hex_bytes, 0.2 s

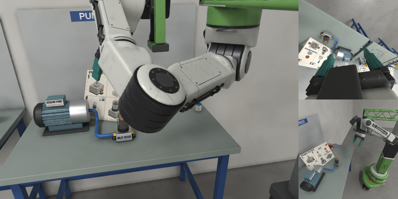R -137 212 685, -37 91 21, -60 -6 -80, 94. Base. Camera 1508, -1 42 91, 100 3 0

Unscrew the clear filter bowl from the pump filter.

787741A2F79581C85D000800800800
